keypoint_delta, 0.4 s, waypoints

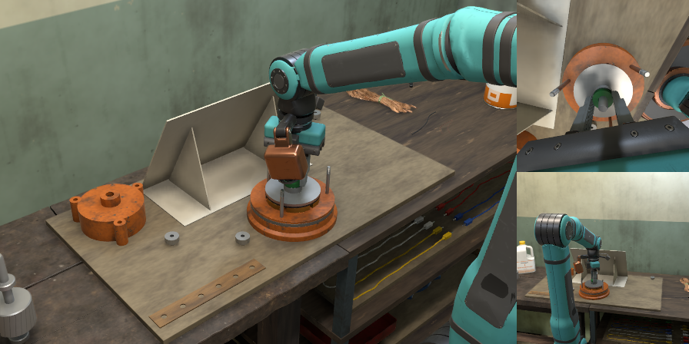R 72 738 1129, -1 100 -1, 94 0 -33, 33. Camera 841, 0 54 84, 100 0 0

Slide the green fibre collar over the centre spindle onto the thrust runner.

R500489499482500506518500494
